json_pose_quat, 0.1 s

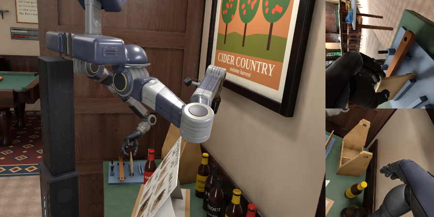R 437 -241 433, 0 0 -100, 69 72 0, 96, tips 15 -12 123, 21 106 124, 4 106 125, -13 107 122, -28 104 102. L 353 231 95, -28 -58 -76, 90 -44 0, 23, tips 15 -28 124, 23 -66 125, 6 -66 125, -10 -40 66, -22 -39 59. Base. Camera -406 -1053 788, 58 77 -27, 81 -59 6
{"right": {"position": [0.437, -0.241, 0.433], "rotation": [0.002, -0.373, -0.928, -0.001], "gripper": 0.096, "thumb": [0.015, -0.012, 0.123], "index": [0.021, 0.106, 0.124], "middle": [0.004, 0.106, 0.125], "ring": [-0.013, 0.107, 0.122], "little": [-0.028, 0.104, 0.102]}, "left": {"position": [0.353, 0.231, 0.095], "rotation": [0.181, 0.797, 0.497, -0.291], "gripper": 0.023, "thumb": [0.015, -0.028, 0.124], "index": [0.023, -0.066, 0.125], "middle": [0.006, -0.066, 0.125], "ring": [-0.010, -0.040, 0.066], "little": [-0.022, -0.039, 0.059]}, "base": [0.000, 0.000, 0.000]}

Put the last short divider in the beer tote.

{"right": {"position": [0.436, -0.241, 0.433]}, "left": {"position": [0.349, 0.224, 0.085], "ring": [-0.010, -0.040, 0.065], "little": [-0.021, -0.039, 0.059]}}
